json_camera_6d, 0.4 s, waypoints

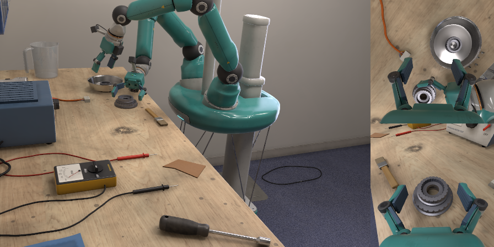R -228 -103 1427, -19 66 -73, -98 -13 14, 96. L -327 -222 1470, -42 73 54, 50 -30 81, 77. Camera 513, 7 -92 -39
{"right": {"position": [-0.228, -0.103, 1.427], "rotation": [0.006, -0.743, -0.669, -0.981, -0.134, 0.140], "gripper": 0.096}, "left": {"position": [-0.327, -0.222, 1.470], "rotation": [-0.755, -0.611, 0.239, 0.503, -0.304, 0.809], "gripper": 0.077}}

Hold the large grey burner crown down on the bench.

{"right": {"position": [-0.229, -0.091, 1.428], "rotation": [0.006, -0.738, -0.675, -0.983, -0.130, 0.133], "gripper": 0.096}, "left": {"position": [-0.286, -0.188, 1.398], "rotation": [-0.805, -0.583, 0.109, 0.363, -0.339, 0.868], "gripper": 0.077}}
